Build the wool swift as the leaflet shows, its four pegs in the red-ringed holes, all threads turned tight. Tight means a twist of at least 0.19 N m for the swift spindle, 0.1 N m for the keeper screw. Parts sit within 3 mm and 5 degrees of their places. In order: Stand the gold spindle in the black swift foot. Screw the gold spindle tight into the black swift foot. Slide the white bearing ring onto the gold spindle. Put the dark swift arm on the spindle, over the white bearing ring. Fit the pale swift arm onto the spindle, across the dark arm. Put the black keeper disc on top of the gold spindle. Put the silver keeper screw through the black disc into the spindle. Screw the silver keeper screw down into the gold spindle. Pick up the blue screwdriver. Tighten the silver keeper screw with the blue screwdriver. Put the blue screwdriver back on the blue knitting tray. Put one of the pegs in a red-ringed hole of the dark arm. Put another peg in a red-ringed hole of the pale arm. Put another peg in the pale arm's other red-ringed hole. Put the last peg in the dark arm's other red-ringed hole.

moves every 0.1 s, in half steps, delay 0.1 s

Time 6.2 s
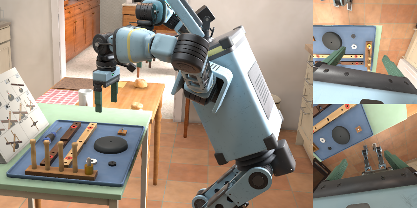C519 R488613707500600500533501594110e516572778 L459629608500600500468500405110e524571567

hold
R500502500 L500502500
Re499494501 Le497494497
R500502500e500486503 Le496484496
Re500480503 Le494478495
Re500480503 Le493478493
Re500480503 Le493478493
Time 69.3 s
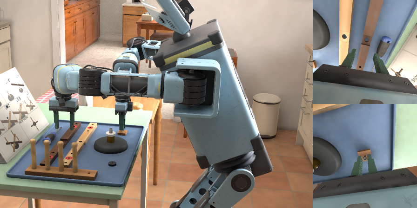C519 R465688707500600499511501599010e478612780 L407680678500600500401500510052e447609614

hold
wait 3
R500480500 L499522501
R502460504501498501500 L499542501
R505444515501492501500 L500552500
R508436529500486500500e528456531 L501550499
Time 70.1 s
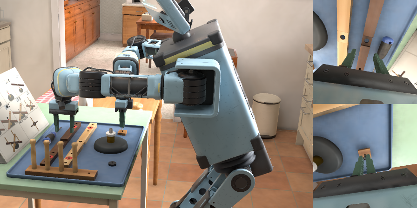C519 R466682708499600500509500600010e480608782 L407686679500600500401500511052e447614616

R515440552500472500500e549456547 L501540501
R520450570500462500500 L501526501500500500460
R523460581500456500500 L500512500500500500460
R525464585500454500500 L500502500500500500460
R523466581501456499500 L500498500500500500463
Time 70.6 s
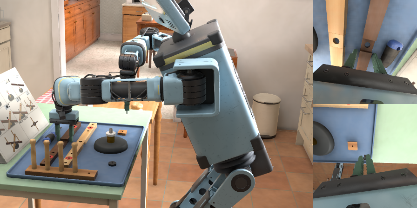C519 R471668725499600499477501597010e501601799 L407694678501600500401501511032e448617617

R520470576503458500500
R517476559503466500500
R512484541500478500500
R505492521500488500500
hold
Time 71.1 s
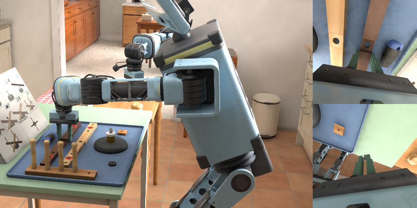C519 R476661741499600499450500586010e518602806 L407694678501600500401501511032e448617617

hold
hold
L500500500
hold
L500488500
L500468500
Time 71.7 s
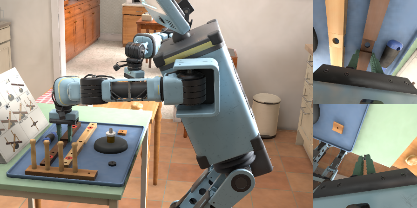C519 R476661741499600500449500586010e518602806 L407694678501600500401501511032e448617616

L506448500e495460487
L517434499
L540434498499500501500
L566448499
L586464498
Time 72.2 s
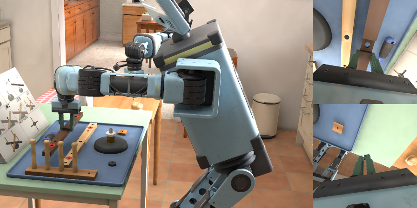C519 R476661741499600499449500586010e518602806 L411680679500600500401500510032e446608612

L596474499e499470472
L596480499e501470479
L592484498e501478484
L582486497e501486487
L566486499e501488496
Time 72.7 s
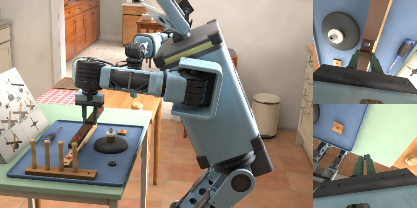C519 R476661741499600499449500586010e518602806 L436673678499600500401499510032e446600604

L550490499e501488499
L535494500e501490501
L524496500
L516496501
L510498501
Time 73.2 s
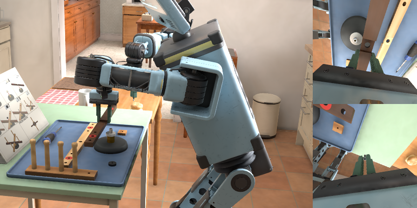C519 R476661741499600499449500586010e518601806 L449670678500600500401500510032e446597603

hold
hold
hold
L515500498
L531500496
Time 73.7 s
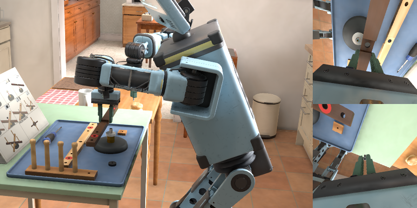C519 R476661741499600499449500586010e518601806 L450670678500600500401500510032e446597603

L532502497
L527506497
L517510499
L506512500
L500512500
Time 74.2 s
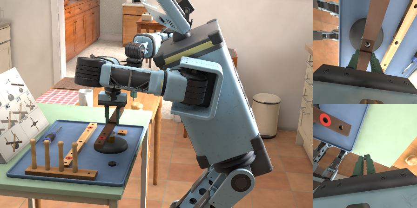C519 R476661741499600499449500586010e518601806 L457672677500600500401500511032e446597603

L500510500
L500506500
hold
hold
hold
L500508500
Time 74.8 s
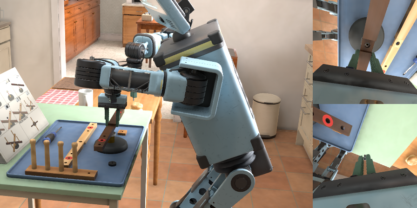C519 R476661741499600499449500586010e518601806 L457674677500600500401500510032e446599604

L500516500
L500518500
L500514500
L500508500
L500504500500500500513
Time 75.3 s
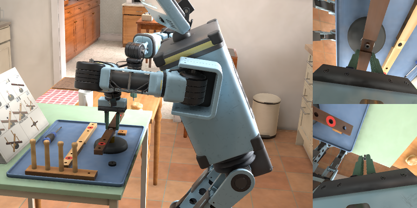C519 R476661741499600499449500586010e518601806 L457678677500600500401500510032e446601604

L500500500
hold
hold
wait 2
L500476500e501480499
L494454500e503468497
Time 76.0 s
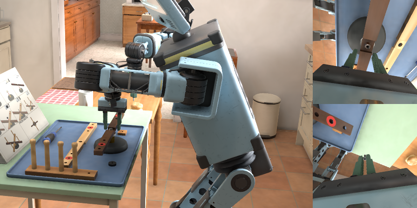C519 R476661741499600499449500586010e518602806 L457677677500600500401500510045e446600604

L473448500e502472491
Re499494499 L449460499500500500508e502482491
L425494502e500504497
L411530502e497524506
L409550501
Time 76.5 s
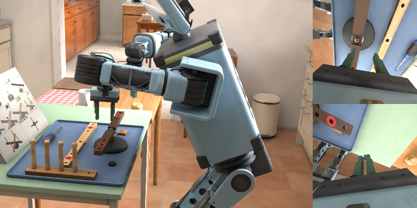C519 R476661741499600500449500586010e518601806 L446668678500600500401500510053e446596602

L414548502500500500500
L434540501
L453526501
L476514500
hold
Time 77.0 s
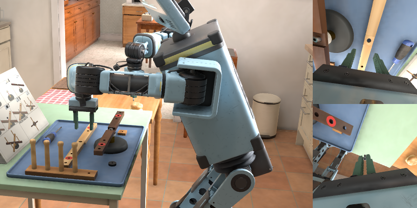C519 R476661741499600500449500586010e518601806 L426680678501600500401501510053e446606606

hold
hold
L499520501
L499542501
L501554501e500524508
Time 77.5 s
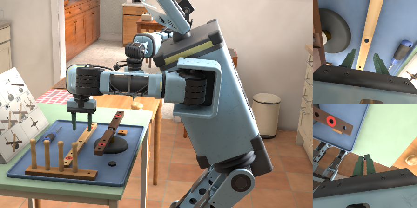C519 R476661741499600500449500586010e518601806 L425682678500600500401500510053e446607606

L500550500
L501538499
L500524500
L500512500
hold
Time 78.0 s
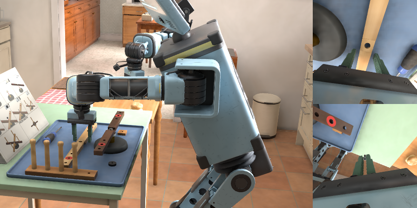C519 R476661741499600499449500586010e518601806 L426694678500600500401500510053e446613608

hold
L500500500500500500460
L500500500500500500460
L500500500500500500460
L500500500500500500463
hold
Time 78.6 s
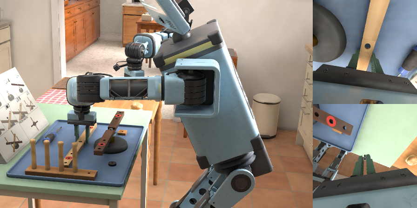C519 R476661741499600499449500586010e518601806 L426694678500600500401500510032e446613608

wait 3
L500476500
L500450500
L501428501500502500500
L508418500500508500500e500450489
L524422498500526500500e501448484
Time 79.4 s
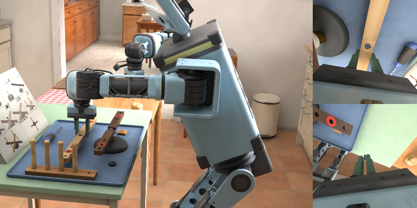C519 R476661741499600499449500586010e518601806 L426684678500600500401500511032e446608606

L544434497500546500500e502458480
L558458493499560499500e502474480
L560476490499568499500e502484480
L562492489500570500500e501492484
L559498486500570500500e501496484
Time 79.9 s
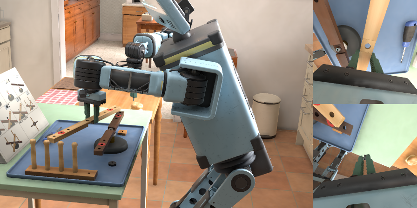C519 R476661741499600499449500586010e518601806 L439669676500600500419500559032e446598600

L559504483499570499500e501498484
L556506483500570500500
L553508484500568500500
L549506482500564500500
L539504484500556500500
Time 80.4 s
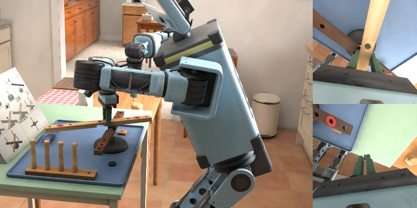C519 R476661741499600499449500586010e518601806 L455670672500600500474500596032e446599596

L531502487500544500500e501496496
L522502491499532501500e500492497
L515500492499522501500
L510500495499514499500
L506500497500508500500
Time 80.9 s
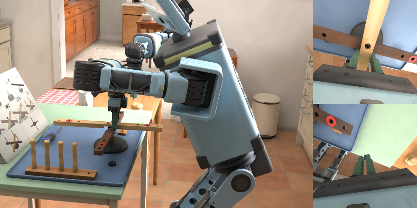C519 R476661741499600499449500586010e518601806 L461671669500600500506500600032e446598595

L503502500500504500500
hold
hold
hold
L506500503
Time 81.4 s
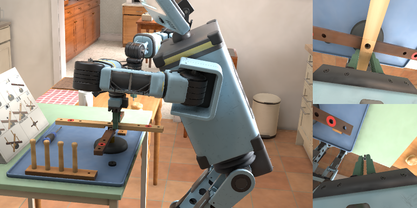C519 R476661741499600499449500586010e518601806 L462671669500600500510500599032e446599595

L510502504
L509502502
L503502500
L500504500
L500510500
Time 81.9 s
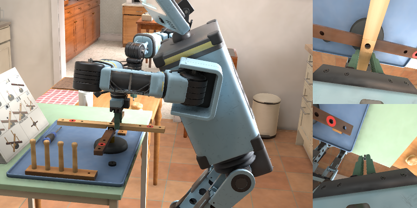C519 R476661741499600499449500586010e518601806 L463672669500600500510500599032e446599596

L500512500
L500512500
L500510500
L500510500
L500506500
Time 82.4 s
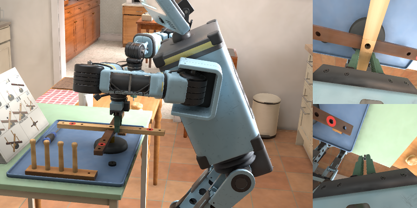C519 R476661741499600499449500586010e518601806 L463675669500600500510500599032e446601597

hold
hold
L500506500
L500510500
hold
L500502500500500500513
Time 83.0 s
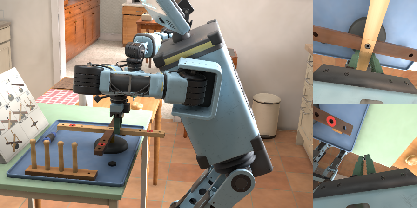C519 R476661741499600499449500586010e518601806 L463678669500600500510500599032e446603597

hold
hold
hold
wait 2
L500478500
L500452497500494500500
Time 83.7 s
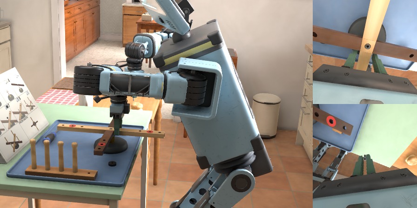C519 R476661741499600499449500586010e518601806 L463678669500600500510500599045e446603597

L498436487500472500500e506456481
L499434477500450500506e509452470
L500446467500432500500e510464463
L500464462500420500500e511472458
L498478460500414500500e511480458
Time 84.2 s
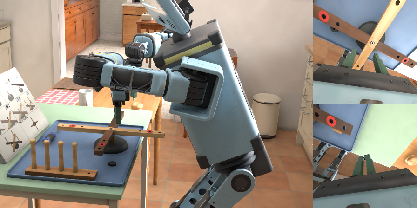C519 R476661741499600499449500586010e518601806 L463662663500600500469500595051e448591588

L498486460500412500500e512480460
L500496459499414499500
L498496460500414500500
L498500460500412500500
L498498460500412500500e514492461
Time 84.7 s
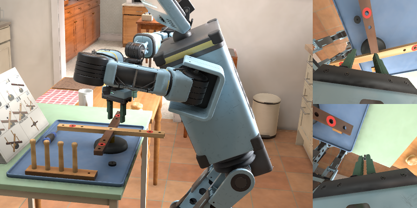C519 R476661741499600499449500586010e518601806 L463659654500600500413500549051e451589579

L500500459500414500500e518486460
L498502460501414499500e519490458
L498504460501414499500
L498506460499414499500
L498512460499412499500
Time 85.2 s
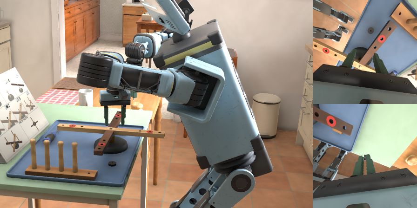C519 R476661741499600499449500586010e518601806 L462659641500600500408500461051e456587565

L498518460500412500500e518508462
L500532459500414500500e518510462
L500546462500418500500
L500568470500436500500
L499582483500458500500
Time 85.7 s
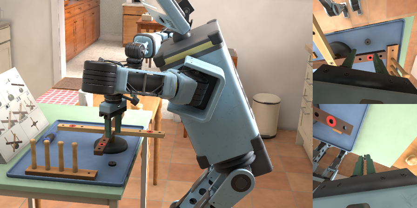C519 R476661741499600499449500586010e518601806 L462667631500600500458500409051e460590557

L500574492500480500500
L500552497500494500500
L500526500e495508509
Le497498506
hold
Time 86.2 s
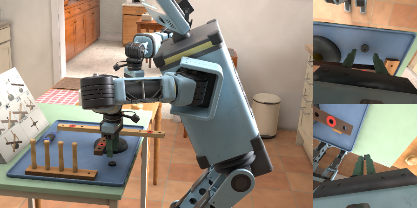C519 R476661741499600500449500586010e518601806 L462683629500600499477500403051e458600557

hold
L500518500
L500536500
L500542500
L500538500
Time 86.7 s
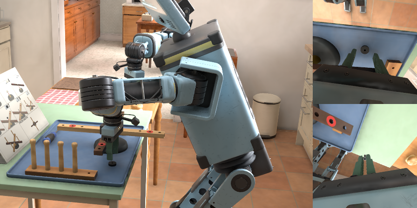C519 R476661741499600500449500586010e518601806 L462687629500600499476500403051e458602558

L500530500
L500520500
hold
L500502500
L500500500500500500460
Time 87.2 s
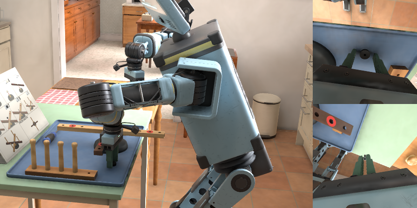C519 R476661741499600499449500586010e518601806 L462694629500600499476499403051e457607559

L500500500500500500460
L500500500500500500460
L500500500500500500466
hold
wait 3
L504480498
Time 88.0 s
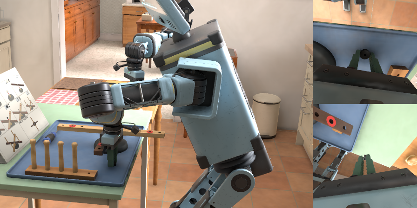C519 R476661741499600499449500586010e518601806 L462694629500600499476499403029e457607559

L510458498e504468496
L511444500
L511436500
L506428503
L499424510
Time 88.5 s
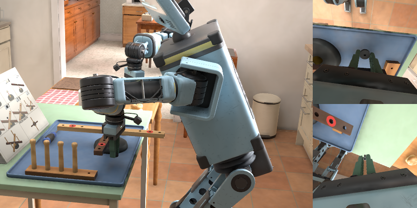C519 R476661741499600499449500586010e518601806 L464682628500600500477500403029e458600557

L489434533
L477450560e474462555
L468472582
L466488593
L466498596
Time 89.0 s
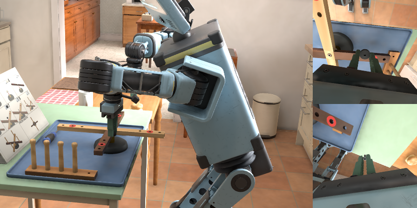C519 R476661741499600500449500586010e518601806 L459667643501600499476499403029e452590572

L467500592
L471500579e482498576
L477502563e489498563
L483510542
L491518524
